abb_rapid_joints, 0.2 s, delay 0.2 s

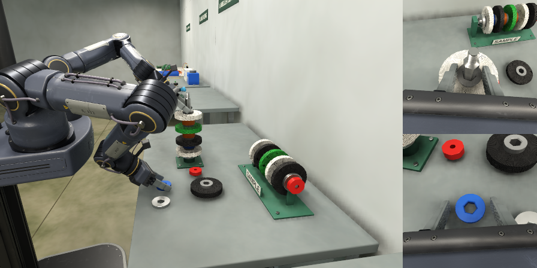R joints 37 83 15 131 -8 -78 128, 394 -153 17, 75 9 -66, 12 -99 0, 70. L joints 25 62 59 115 50 -50 79, 540 8 237, 67 -34 -66, -45 -89 0, 42. Torso joints 567. Base. Camera 247 -937 467, 33 89 -32, 94 -35 0
T_ROB_R: MoveAbsJ [36.5,83.0,14.8,130.8,-8.2,-78.2,128.1], vmax, fine, tool0;
T_ROB_R: g_MoveTo 69.6;
T_ROB_L: MoveAbsJ [25.1,62.3,58.8,115.4,50.2,-49.9,79.2], vmax, fine, tool0;
T_ROB_L: g_MoveTo 41.9;
Set_torso [567.1];
Set_base [0.0,0.0,0.0];

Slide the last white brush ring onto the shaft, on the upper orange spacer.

T_ROB_R: MoveAbsJ [36.5,82.9,14.9,130.9,-8.0,-78.0,128.1], vmax, fine, tool0;
T_ROB_R: g_MoveTo 32.3;
T_ROB_L: MoveAbsJ [25.1,62.4,58.7,115.4,50.1,-49.9,79.2], vmax, fine, tool0;
T_ROB_L: g_MoveTo 63.1;
